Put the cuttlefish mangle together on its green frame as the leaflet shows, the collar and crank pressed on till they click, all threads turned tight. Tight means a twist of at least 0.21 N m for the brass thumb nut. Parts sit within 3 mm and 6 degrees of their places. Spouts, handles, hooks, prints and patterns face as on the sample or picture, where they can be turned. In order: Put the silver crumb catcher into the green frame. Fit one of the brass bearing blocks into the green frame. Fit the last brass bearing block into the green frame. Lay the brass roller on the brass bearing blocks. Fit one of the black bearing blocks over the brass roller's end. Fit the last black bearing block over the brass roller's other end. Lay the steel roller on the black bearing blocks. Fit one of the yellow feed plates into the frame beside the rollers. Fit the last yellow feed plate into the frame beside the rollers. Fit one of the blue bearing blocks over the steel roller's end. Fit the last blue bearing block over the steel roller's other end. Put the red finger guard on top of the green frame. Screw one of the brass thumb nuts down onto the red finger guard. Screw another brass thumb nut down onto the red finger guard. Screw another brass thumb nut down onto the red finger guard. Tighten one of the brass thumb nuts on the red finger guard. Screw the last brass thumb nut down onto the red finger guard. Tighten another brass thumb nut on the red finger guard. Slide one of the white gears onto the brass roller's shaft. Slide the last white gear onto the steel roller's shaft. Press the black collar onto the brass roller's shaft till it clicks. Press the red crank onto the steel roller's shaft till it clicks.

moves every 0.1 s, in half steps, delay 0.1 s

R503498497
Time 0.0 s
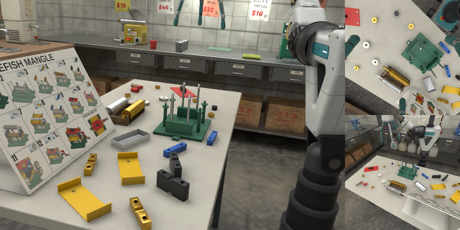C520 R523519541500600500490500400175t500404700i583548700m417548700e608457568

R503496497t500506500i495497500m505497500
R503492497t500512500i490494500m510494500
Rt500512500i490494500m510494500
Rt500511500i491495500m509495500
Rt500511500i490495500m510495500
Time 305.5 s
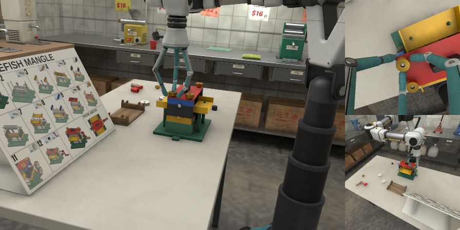C520 R501571487500600500592500538030t500479700i519511699m481511700e518497573

Rt500504500i496498500m504497500
R501498499500506500500t500505498i495498498m505497498
Rt500512495i485492494m515492494
R503498500500506500500t500519493i477487490m524486490
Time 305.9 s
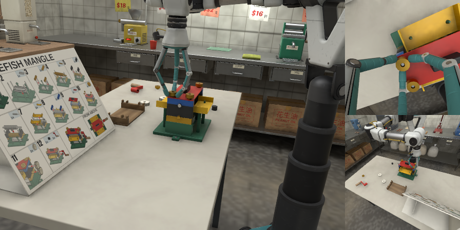C520 R501571487500600500594500535023t500483699i516509699m484510700e518497573

R504496498500506500500t500520492i475485489m525484488
R504496498500506500500m525484489
Ri475487490
Rt500519493m524485489
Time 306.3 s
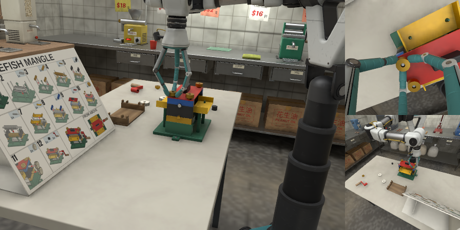C520 R501571487501600500595499532021t500484698i516508699m486510699e518497573

Rm524484489
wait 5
R503494500
hold
hold
R504494498500502503500t500529488i462481480m536476480
R504494498500504503500t500537483i453475472m545471472
R504494498500508500500t500538483i452475472
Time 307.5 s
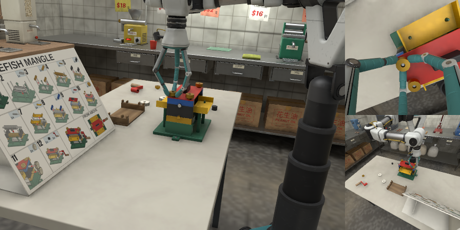C520 R501571487500600500595500531021t500484698i515508698m486510699e518497574

R503494500500510500500m545470472
R503494500500514500500
R504494498500516500500
R503494500500518500500
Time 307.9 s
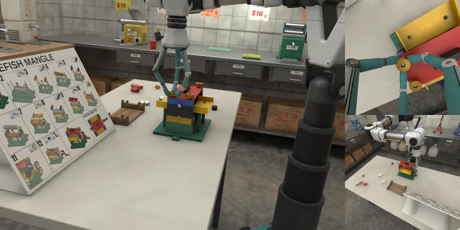C520 R501571487500600500597500525020t500485698i516507698m487510699e518498574

R503494500500518500500i450477472m543468472
R504494501500518500500
R504494501501518501500i449479471m542467472
R504494501501518501500
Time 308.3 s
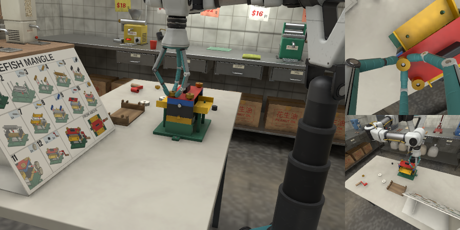C520 R501571486500600500599500515020t500485698i517506698m488511698e519498574

R504494501500518500500i448481471m540465472
R504494501500516500500
R503494503500516500500i447483471m538463472
R503494503500516500500i446484471
